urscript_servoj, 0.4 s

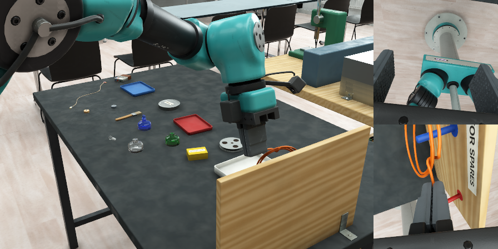R joints -20 45 80 -37 73 34, 710 -146 1049, 2 -31 -95, 4 -95 31, 0. L joints -25 8 96 -18 85 28, 481 222 1272, 0 0 -100, 0 -100 0, 94. Camera 324 -645 1391, 41 81 -43, 89 -46 -3
servoj([-0.3480, 0.7770, 1.3947, -0.6538, 1.2791, 0.5934]) # right
rq_move(255) # right
servoj([-0.4398, 0.1357, 1.6812, -0.3153, 1.4821, 0.4930]) # left
rq_move(0) # left

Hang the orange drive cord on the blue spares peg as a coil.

servoj([-0.3277, 0.8075, 1.4495, -0.7758, 1.2782, 0.6643]) # right
